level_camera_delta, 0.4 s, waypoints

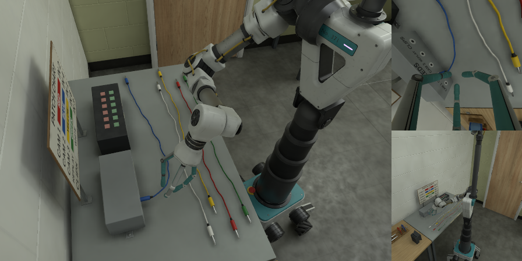R -53 836 443, -37 90 -25, 71 10 -70, 31, tips 0 -22 200, 18 11 199, -19 11 200. Base. Camera 920, 3 77 64, 100 -4 0

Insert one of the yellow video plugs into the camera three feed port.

R585485502498437495499t500500500i500500500m500500500 B500500500
